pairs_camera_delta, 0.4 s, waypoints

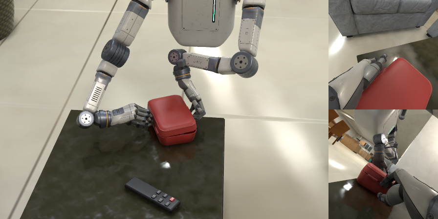R -72 47 1777, 70 46 54, 67 -68 -28, 21, tips 15 33 124, 21 69 127, 4 69 127, -12 62 121, -27 63 110. L 70 25 1789, -40 92 -1, -92 -40 -3, 0, tips 64 -96 80, 23 -81 105, 5 -84 111, -12 -73 123, -33 -59 109. Camera 1420, -1 -82 -58

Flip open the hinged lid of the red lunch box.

R: position x=-3 y=+2 z=+0 rotation rx=-0.1 ry=-0.7 rz=+0.0 grip=+3 thumb thumb_x=+0 thumb_y=+0 thumb_z=+0 index index_x=+0 index_y=+2 index_z=+0 middle middle_x=+0 middle_y=+2 middle_z=+2 ring ring_x=+0 ring_y=+1 ring_z=+0 little little_x=+0 little_y=+0 little_z=+0 | L: position x=+16 y=+6 z=-7 rotation rx=+4.9 ry=-11.9 rz=-4.8 thumb thumb_x=+0 thumb_y=-1 thumb_z=-1 index index_x=+0 index_y=+0 index_z=+0 middle middle_x=+0 middle_y=+0 middle_z=+0 ring ring_x=+1 ring_y=+10 ring_z=-1 little little_x=+2 little_y=+5 little_z=-1
